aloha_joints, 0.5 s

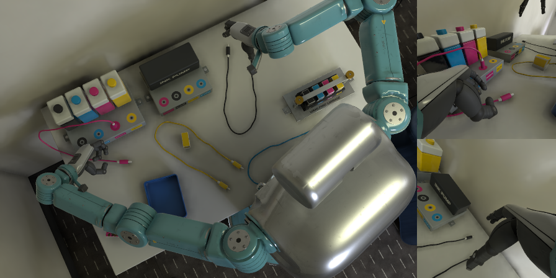R joints 106 44 -86 123 -119 87 -101, 500 -145 191, 0 0 -100, 100 0 0, 96, tips 15 -12 123, 21 106 124, 4 106 125. L joints 67 35 -16 28 81 -99 -52, 544 372 37, -39 -42 -82, -73 69 -1, 11, tips 18 -28 107, 18 -66 108, 6 -43 74. Torso joints 259. Base. Camera 184 260 1407, 14 -12 -98, -67 -74 0
[1.165, 0.619, -0.282, 0.496, 1.410, -1.726, -0.911, 0.12, 0.018, -0.028, 0.107, 0.018, -0.066, 0.108, 0.006, -0.043, 0.074, 1.842, 0.762, -1.509, 2.139, -2.069, 1.514, -1.764, 1.00, 0.015, -0.012, 0.123, 0.021, 0.106, 0.124, 0.004, 0.106, 0.125, 0.259, 0.000, 0.000, 0.000]

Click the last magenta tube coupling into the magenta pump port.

[0.903, 0.651, -0.202, 0.877, 1.480, -1.690, -0.730, 0.12, 0.017, -0.028, 0.106, 0.017, -0.065, 0.108, 0.006, -0.043, 0.074, 1.842, 0.762, -1.509, 2.138, -2.069, 1.514, -1.764, 1.00, 0.015, -0.012, 0.123, 0.021, 0.106, 0.124, 0.004, 0.106, 0.125, 0.259, 0.000, 0.000, 0.000]
